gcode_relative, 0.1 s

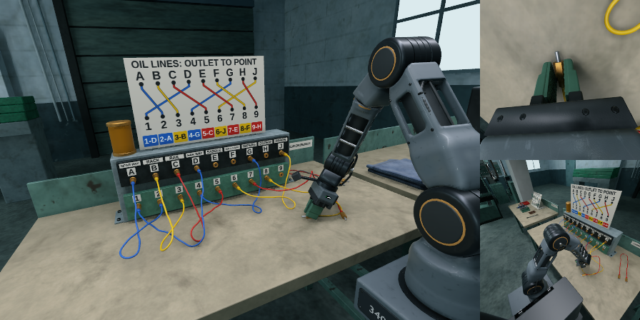R 54 -395 20, 39 -17 -90, -43 -90 -2, 15. Base. Camera 550 180 452, -38 -88 -30, -91 41 -5

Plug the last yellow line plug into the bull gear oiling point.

G91 G1 X0.0 Y-0.1 Z10.9 A0.0 B0.0 C0.0 S0.0
